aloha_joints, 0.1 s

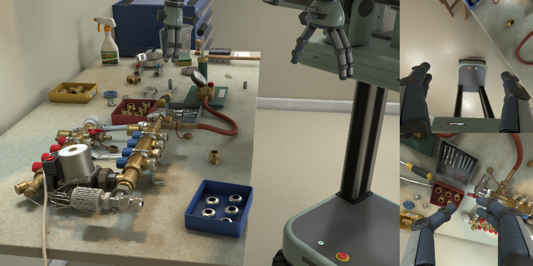R joints 20 102 183 1 -92 -93, 644 -384 998, 17 -4 -99, 29 96 1, 36, tips 0 -27 146, 12 26 147, -12 26 147. L joints -6 111 114 0 -111 96, 546 115 1064, 0 0 -100, 0 -100 0, 126, tips 0 75 145, 12 -74 147, -12 -74 147. Torso joints 607. Camera 1353 737 1361, -54 -73 -43, -80 60 -1
[-0.109, 1.938, 0.114, 0.000, -1.938, 1.680, 1.00, 0.000, 0.075, 0.145, 0.012, -0.074, 0.147, -0.012, -0.074, 0.147, 0.354, 1.775, 0.183, 0.023, -1.606, -1.627, 0.29, 0.000, -0.027, 0.146, 0.012, 0.026, 0.147, -0.012, 0.026, 0.147, 0.607]

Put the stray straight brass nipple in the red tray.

[-0.109, 1.938, 0.114, 0.000, -1.938, 1.680, 1.00, 0.000, 0.075, 0.145, 0.012, -0.074, 0.147, -0.012, -0.074, 0.147, 0.259, 1.846, 0.164, 0.000, -1.718, -1.412, 0.28, 0.000, -0.027, 0.146, 0.012, 0.026, 0.147, -0.012, 0.026, 0.147, 0.607]
